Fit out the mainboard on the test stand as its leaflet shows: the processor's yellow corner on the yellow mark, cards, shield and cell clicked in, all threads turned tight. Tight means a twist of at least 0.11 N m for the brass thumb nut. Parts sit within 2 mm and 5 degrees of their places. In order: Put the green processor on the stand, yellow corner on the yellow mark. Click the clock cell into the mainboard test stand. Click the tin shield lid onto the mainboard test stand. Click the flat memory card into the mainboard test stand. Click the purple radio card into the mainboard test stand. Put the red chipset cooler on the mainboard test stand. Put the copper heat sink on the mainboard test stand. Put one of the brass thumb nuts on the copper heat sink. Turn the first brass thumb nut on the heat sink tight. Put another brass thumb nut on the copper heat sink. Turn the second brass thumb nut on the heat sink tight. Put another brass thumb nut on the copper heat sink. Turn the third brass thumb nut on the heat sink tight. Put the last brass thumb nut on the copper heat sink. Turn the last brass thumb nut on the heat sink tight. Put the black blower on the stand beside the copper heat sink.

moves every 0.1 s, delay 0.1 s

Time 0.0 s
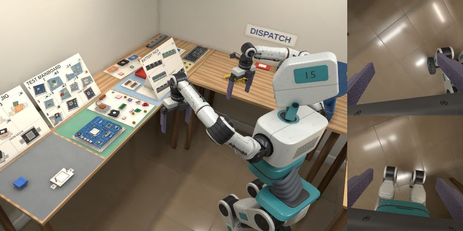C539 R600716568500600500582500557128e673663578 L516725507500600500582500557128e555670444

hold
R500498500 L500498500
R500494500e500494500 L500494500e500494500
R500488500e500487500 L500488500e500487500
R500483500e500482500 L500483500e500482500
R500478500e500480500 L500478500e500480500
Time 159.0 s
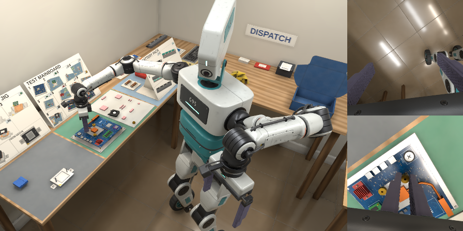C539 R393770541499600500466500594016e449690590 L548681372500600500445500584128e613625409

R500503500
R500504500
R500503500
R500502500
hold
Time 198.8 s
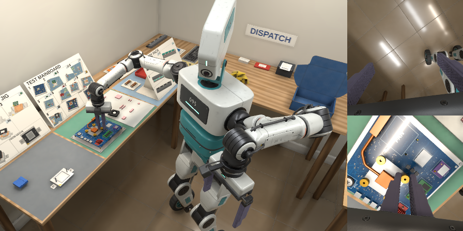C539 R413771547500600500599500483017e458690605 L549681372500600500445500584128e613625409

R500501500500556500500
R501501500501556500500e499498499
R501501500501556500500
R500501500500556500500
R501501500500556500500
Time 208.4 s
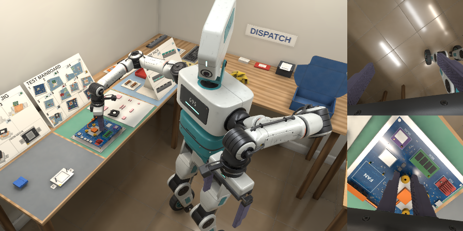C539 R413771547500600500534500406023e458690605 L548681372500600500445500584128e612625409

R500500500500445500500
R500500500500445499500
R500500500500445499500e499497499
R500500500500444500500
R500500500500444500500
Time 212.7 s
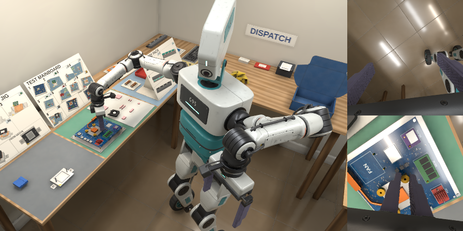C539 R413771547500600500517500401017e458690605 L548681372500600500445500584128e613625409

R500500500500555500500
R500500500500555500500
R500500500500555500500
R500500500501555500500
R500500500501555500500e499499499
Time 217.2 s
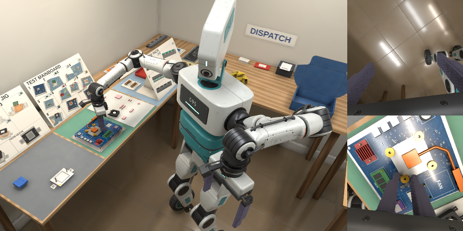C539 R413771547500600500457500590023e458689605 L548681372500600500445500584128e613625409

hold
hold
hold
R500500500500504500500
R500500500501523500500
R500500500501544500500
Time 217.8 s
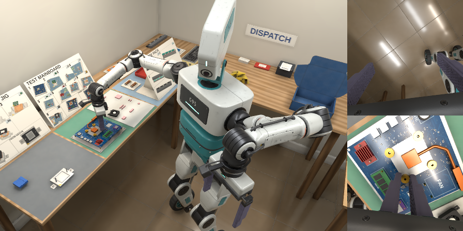C539 R413771547500600500471500596017e458689605 L548681372500600500445500584128e613625409

R500500500500553500500
R500500500500555500500
R500500500500555500500
R500500500500555501500
R500500500500555501500e500497501
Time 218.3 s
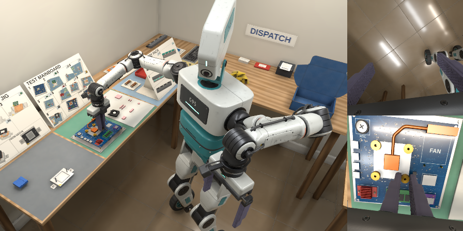C539 R413771547500600500568500573017e458690605 L548681372500600500445500584128e613625409

R500500500500555500500
R500500500500556499500
R500500500500556500500
R500500500500555500500
R500500500500555500500
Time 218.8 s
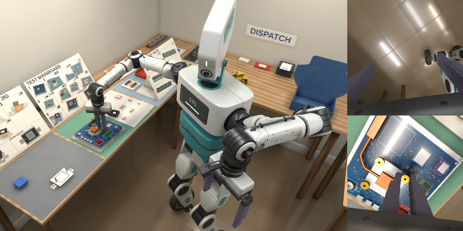C539 R413771547500600500597500477017e458690605 L548681372500600500445500584128e612625409

R500501500500555500500
R500501500500555500500
R500501500500555500500
R500501500501555500500e500499500
R500501500501556500500
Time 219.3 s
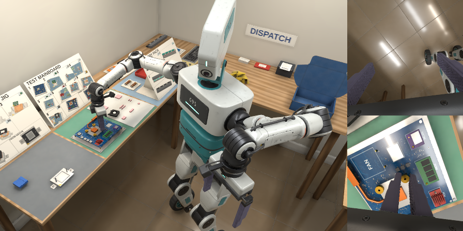C539 R413771547500600500528500404017e458690605 L548681372500600500445500584128e612625409

R500501500500556500500
R500500500500555500500
R500500500500555500500
R500500500500555500500
R500500500500555500500e499498499
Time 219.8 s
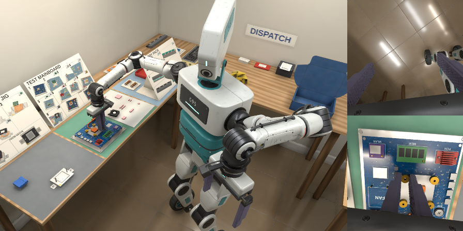C539 R413771547500600500430500429016e458691605 L548681372500600500445500584128e613625409

R500501500501555500500
R500501500500556500500
R500501500500556500500
R500501500500551500510
R500501500500531500507
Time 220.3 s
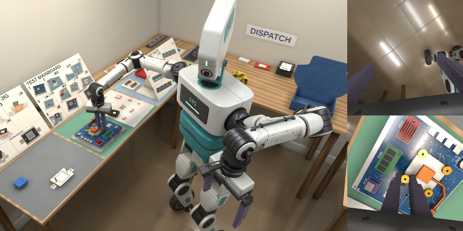C539 R413771547500600500401500516016e458691605 L549681372500600500445500584128e613625409

R500501500500511500500
hold
R500500500500496500500
R500499500500476499500
R500499500500455499500
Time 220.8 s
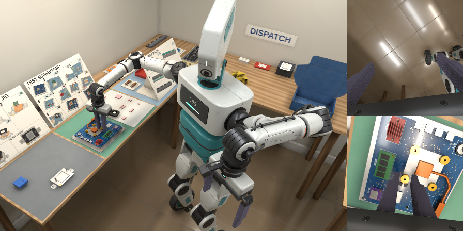C539 R413772548500600501402500519023e459691605 L548681372500600500445500584128e613625409

R501499497499445500500
R502499493499442500500
R503499490498442499500e498497498
R501499495499442500500
R500499497499443500500
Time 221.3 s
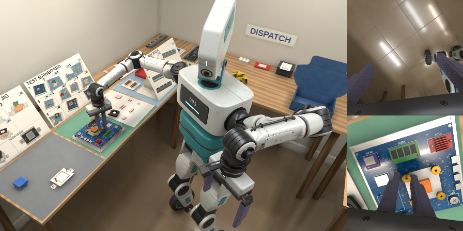C539 R413771547500600501435500424023e458690605 L549681371500600500445500584128e613625409

R501501499499443500500
R500501500499444500500
R500500500500444500500
R499500500500444500500
R499500500500444500500
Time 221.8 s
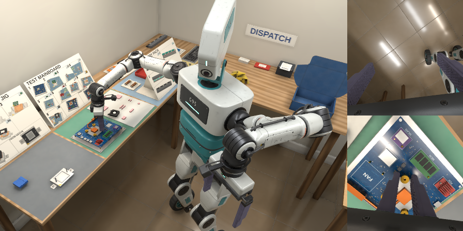C539 R413772547500600500536500407023e458690605 L549681372500600500445500584128e613625409

R500500500500444500500
R500500500500444500500
R500500500500444500500e500496501
R500500500500444500500
R500499500500444500500
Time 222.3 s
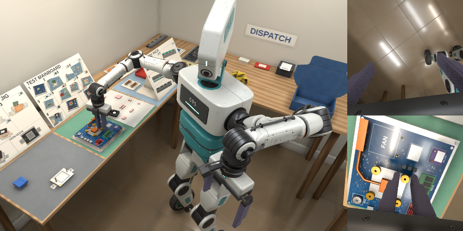C539 R413772548500600501599501487023e458689605 L548681372500600500445500584128e612625409

R501499496499444499500
R502499492499443499500
R503499489498442499500
R501500496499443500500
R501500497499447499500
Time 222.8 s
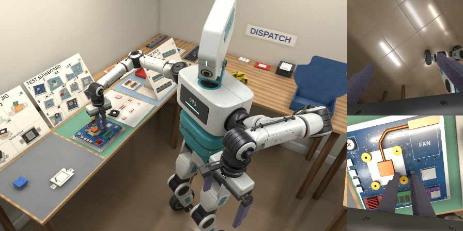C539 R413771547500600500567500574023e458690605 L549681371500600500445500584128e613625409

R500501500500468500500
R500500500500489500500
hold
hold
R499500500500501500477
hold
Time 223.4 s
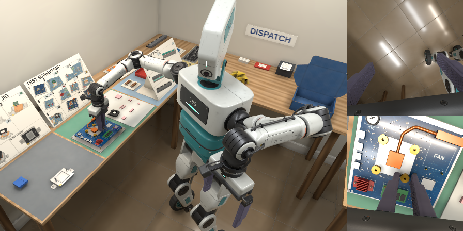C539 R413771547500600500533500594023e458690605 L548681372500600500445500584128e613625409

hold
hold
hold
hold
R500500500500504500500
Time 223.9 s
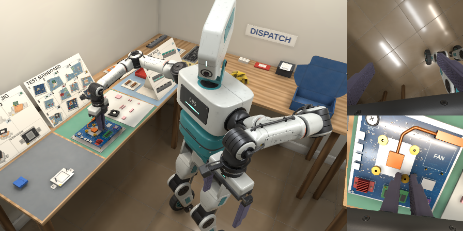C539 R413771547500600500534500594017e458690605 L548681372500600500445500584128e613625409

R500500500500523500500
R500500500500544500500e500496501
R500500500500553500500
R500500500500554500500
R500500500500555500500
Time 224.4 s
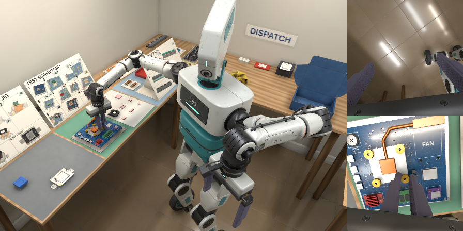C539 R413771547500600500584500554017e458689605 L549681372500600500445500584128e612625409

R500500500500555500500
R500500500500555500500
R500500500500555500500
R500500500500554500500
R500500500500554500500
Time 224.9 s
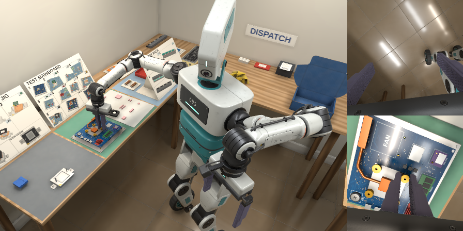C539 R413771547500600500588500453017e458690605 L548681372500600500445500584128e612625409

R500500500500555500500
R500500500500555500500
R500500500500555500500e499498499
R500500500500555500500
R500500500500555500500
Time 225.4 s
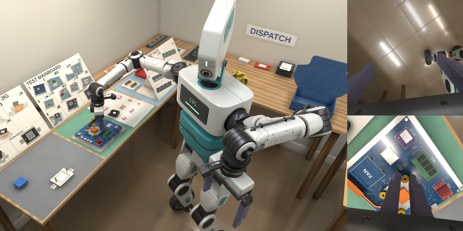C539 R413771547500600500504500400017e458690605 L548681372500600500445500584128e612625409

R500500500500554500500
R500500500500554500500
R500500500500555500500
R500500500500555500500
R500501500500551500500
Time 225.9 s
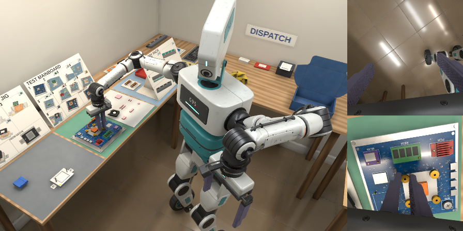C539 R413771547500600500415500447017e459691605 L548681372500600500445500584128e612625409

R500501500500532500500
hold
R500501501500502499500
hold
hold
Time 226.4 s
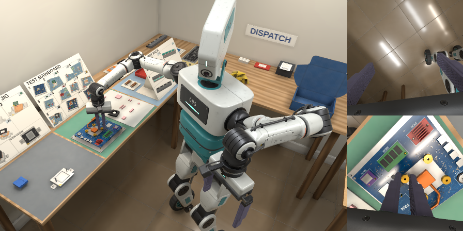C539 R413771547500600500402500482017e459691605 L549681372500600500445500584128e613625409

R500501500501510500500
R500501500501518500500e499497499
R500500500500513500500
R500500500500505500500
hold
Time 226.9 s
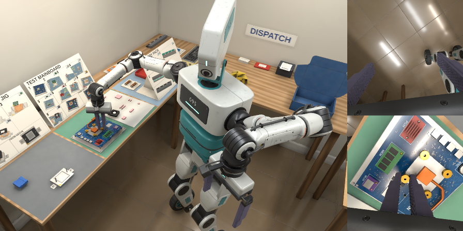C539 R413771547500600500400500499017e458690605 L548681372500600500445500584128e613625409

hold
R500500500500500500510
R500500500500500500508
hold
hold
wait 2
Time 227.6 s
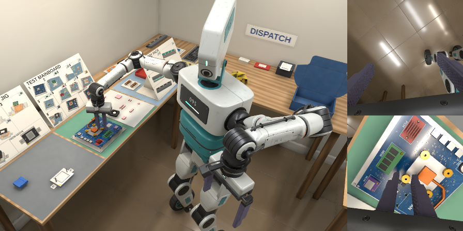C539 R413771547500600500400500500025e458690605 L549681372500600500445500584128e613625409

hold
hold
R500495501500499500500
R501490504500496500539
R503488516500487500500
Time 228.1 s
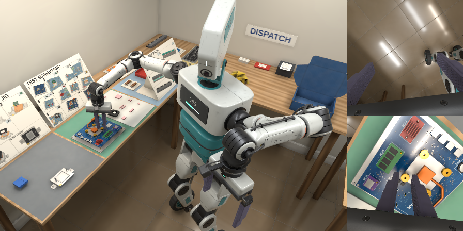C539 R413769548500600501400500497025e459690606 L548681372500600500445500584128e613625409

R505490528499476500500
R507495536499469500500
R508499540500465499500
R508500541500464499500
R508500542500464500500
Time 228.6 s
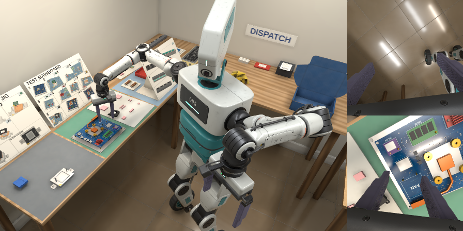C539 R417767567500600500418500443064e470683618 L548681372500600500445500584128e613625409

R508500542500463500500
R508501541500464500500
R507507536500468500500
R506513530500473500500
R503513518500484500500
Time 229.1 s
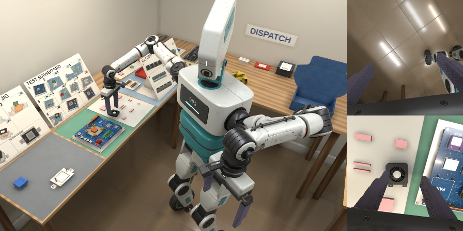C539 R422770587500600500467500406064e481675626 L549681372500600500445500584128e613625409

R501511507
R500507501501499500500
hold
hold
hold
R500503499
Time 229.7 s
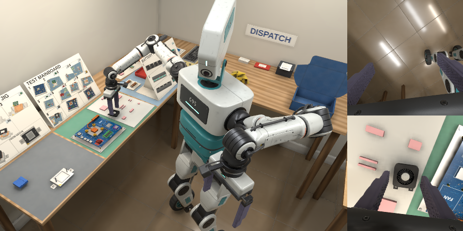C539 R423773589500600500472500404064e481675625 L548681372500600500445500584128e613625409

R499507500
R499509500
R500508500
R500507500
R500506500
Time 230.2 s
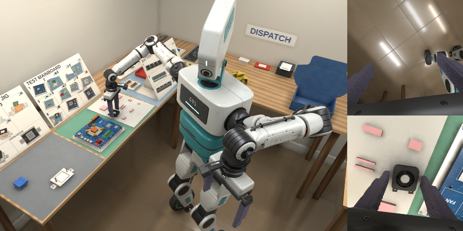C539 R423777589500600500472500404064e480676625 L548681372500600500445500584128e613625409

hold
hold
R500500500500500500493
hold
hold
R500500500500500500493
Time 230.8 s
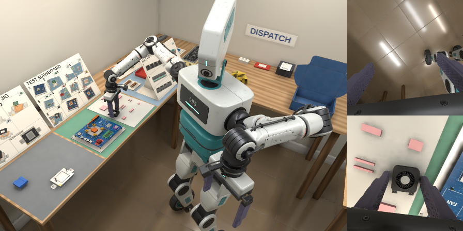C539 R423778589500600500472500404057e479676625 L548681372500600500445500584128e613625409

hold
R500500500500500500493
hold
R500500500500500500493
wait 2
R500489500
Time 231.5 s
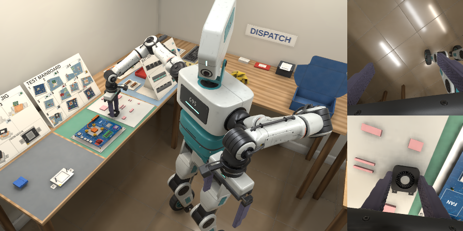C539 R423778589500600500472500404051e479676625 L548681372500600500445500584128e613625409

R499478499500498500500e507498505
R498472497500488500500
R496473494500477500500
R494484491500469500500
R493495489500463499500
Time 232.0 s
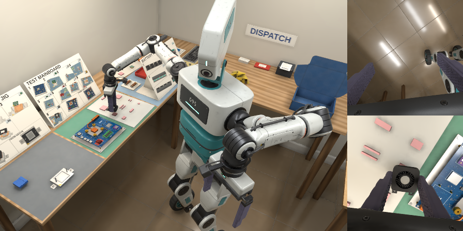C539 R421765587499600500503500400051e481676626 L549681372500600500445500584128e613625409

R493500489500460499500
R493500489500460500500
R492500489500460501500
R492500489500460500500
R493500489500460500500
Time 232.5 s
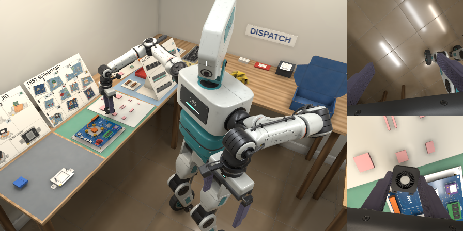C539 R417765581500600500566501425051e477678623 L549681372500600500445500584128e613625409

R493500489500460500500
R493500489500461500500
R493500488500461500500
R493500489500460500500
R492500489500460500500
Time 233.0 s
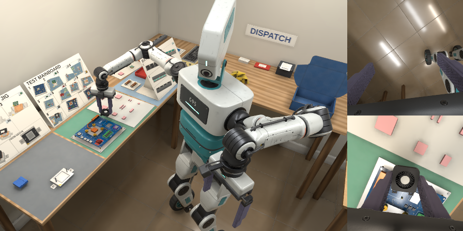C539 R412765575500600500600500499051e471682619 L548681372500600500445500584128e613625409

R492500489500460500500
R493500489500460500500
R493500489500460500500
R493501489500460501500
R493506489500463500500e492503492
